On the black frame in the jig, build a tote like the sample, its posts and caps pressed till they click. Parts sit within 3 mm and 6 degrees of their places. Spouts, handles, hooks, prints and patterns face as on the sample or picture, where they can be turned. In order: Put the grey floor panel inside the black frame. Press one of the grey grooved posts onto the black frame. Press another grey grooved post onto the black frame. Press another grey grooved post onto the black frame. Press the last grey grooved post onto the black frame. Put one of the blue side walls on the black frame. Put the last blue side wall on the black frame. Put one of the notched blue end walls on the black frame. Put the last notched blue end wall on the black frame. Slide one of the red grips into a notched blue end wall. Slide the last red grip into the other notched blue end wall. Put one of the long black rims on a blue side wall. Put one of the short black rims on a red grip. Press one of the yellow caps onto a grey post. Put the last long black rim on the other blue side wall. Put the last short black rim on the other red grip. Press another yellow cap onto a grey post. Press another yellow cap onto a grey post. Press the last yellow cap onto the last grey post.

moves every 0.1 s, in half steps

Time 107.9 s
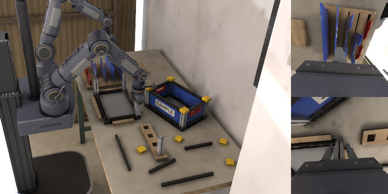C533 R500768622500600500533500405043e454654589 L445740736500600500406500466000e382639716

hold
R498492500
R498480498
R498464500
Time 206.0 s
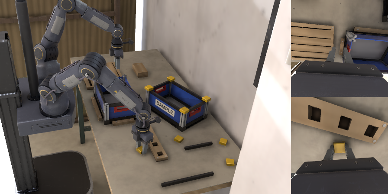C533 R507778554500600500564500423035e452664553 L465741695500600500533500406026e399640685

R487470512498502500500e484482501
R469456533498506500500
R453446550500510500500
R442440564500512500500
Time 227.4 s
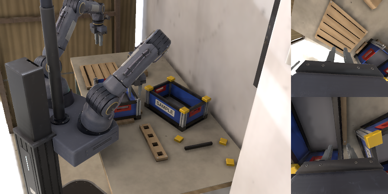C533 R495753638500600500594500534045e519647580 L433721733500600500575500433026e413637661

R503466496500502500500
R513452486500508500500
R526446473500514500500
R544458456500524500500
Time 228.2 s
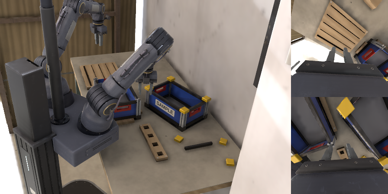C533 R511741623500600500600500502045e520637560 L433721733500600500575500433026e413637661

R561512439500536500500
R561514439500536500500
R565518440500536500500
R563520441500536500500
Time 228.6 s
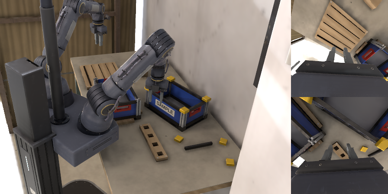C533 R523744612500600501598500478045e520635550 L433721733500600500575500433026e413637661

R561520441500536500500
R561522441500534500500
R563522441500534500500e514512472
R563524439498536500500e516514473
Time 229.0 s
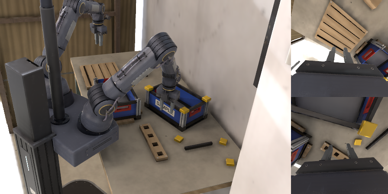C533 R539750597500600501586501449045e522636543 L433721733500600500575500433026e413637661

R563524439500536498500
R561526439500536498500
R561526441500536500500
R561528441500536500500
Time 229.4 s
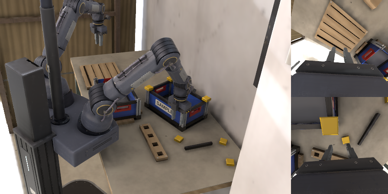C533 R553755584500600501569501428045e525639538 L433721733500600500575500433026e413637661

R563532441500536500500
R563534441500536500500
R561538441498536500500
R553542447498532498500
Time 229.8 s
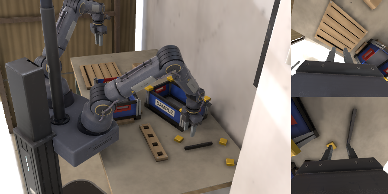C533 R567763571499600500546500411045e530645535 L433721733500600500575500433026e413637661

R546548454500526498500
R528538473500516498500e524536491
R513528484500508500500e517526495
R503514495e508514502
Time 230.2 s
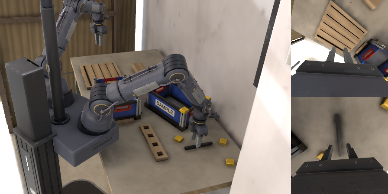C533 R574772564500600500534500406045e536653533 L433721733500600500575500433026e413637661

Re502504502
hold
hold
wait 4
R498498500
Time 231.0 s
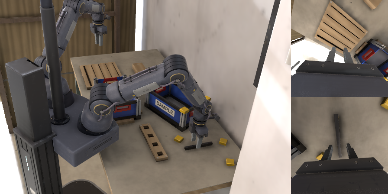C533 R574773564500600500534500406045e536653533 L433721733500600500575500433026e413637661

R498498502
hold
hold
hold
R496510499
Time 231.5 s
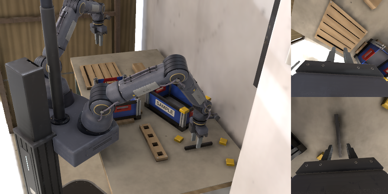C533 R574773565500600500534500406045e536653534 L433721733500600500575500433026e413637661

R496524501
R498528502
R500520502
R498512500
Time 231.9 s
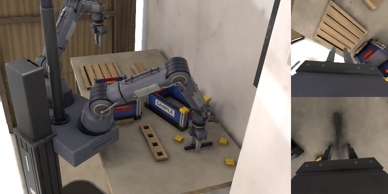C533 R574778565500600500534500406045e538657535 L433721733500600500575500433026e413637661

hold
hold
R498498500
R498498500500502500460
R498498500500502500460
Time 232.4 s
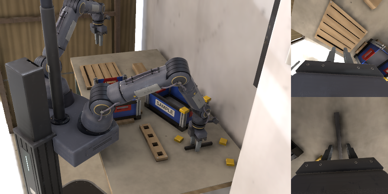C533 R574779565500600500533500406045e538657535 L433721733500600500575500433026e413637661

R498498500500500498460
hold
hold
hold
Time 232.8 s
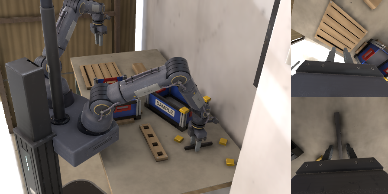C533 R574779565501600500533500406043e538657535 L433721733500600500575500433026e413637661

R498498498500500500464
hold
hold
hold
R498496500
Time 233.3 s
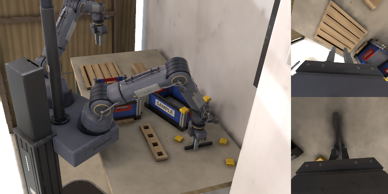C533 R574779565500600500533500406011e538657535 L433721733500600500575500433026e413637661

R498482500
R498462502
R495434505
R488410510
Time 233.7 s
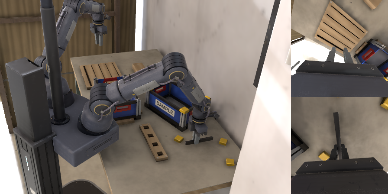C533 R574768566501600501533500406011e534651534 L433721733500600500575500433026e413637661

R478398518
R468400526e453442493
R458412536e456450497
R448422547e456454506
